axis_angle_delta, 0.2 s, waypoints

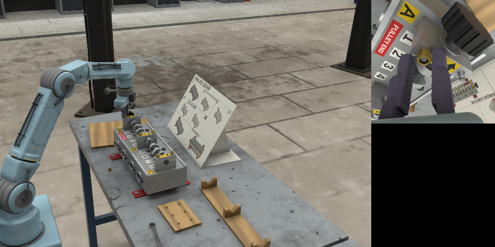R 557 279 185, 0 0 -100, 63 78 0, 20. Base. Camera 83 -1295 922, 39 81 -43, 90 -43 1

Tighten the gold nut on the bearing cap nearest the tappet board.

position: -0.5 0.2 -0.1; rotation: 0.01 0.01 1.00 26.8
base: 0.0 0.0 0.0
